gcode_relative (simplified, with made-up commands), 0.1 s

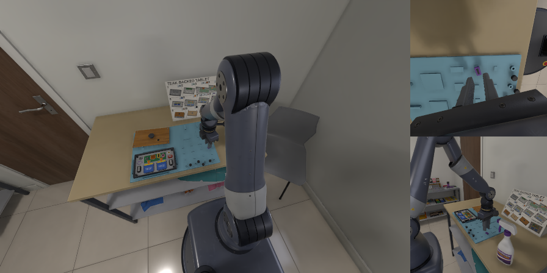R 454 5 54, 0 1 -100, -97 -26 0, 21. Base. Camera 15 134 676, 61 -16 -77, -25 -97 0

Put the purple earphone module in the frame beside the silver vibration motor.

G91 G1 X0.1 Y-1.8 Z-0.4
